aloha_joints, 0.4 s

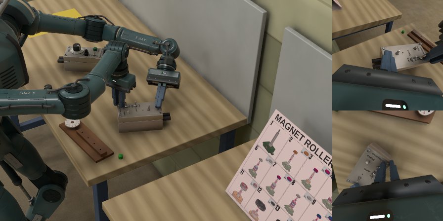R joints 89 -5 -93 75 -90 87 -166, 427 109 80, 0 0 -100, -92 40 0, 13. L joints 64 31 -61 58 -60 79 -83, 562 111 82, -11 -83 -54, -99 14 -1, 0. Torso joints 399. Base. Camera 687 -1362 1247, -5 78 -63, 100 8 2
[1.116, 0.549, -1.065, 1.016, -1.045, 1.377, -1.448, 0.00, 1.548, -0.089, -1.628, 1.306, -1.576, 1.516, -2.903, 0.11, 0.399, 0.000, 0.000, 0.000]

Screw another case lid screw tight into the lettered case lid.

[1.113, 0.545, -1.075, 1.008, -1.057, 1.377, -1.449, 0.00, 1.547, -0.092, -1.628, 1.299, -1.576, 1.516, -2.922, 0.00, 0.398, 0.000, 0.000, 0.000]
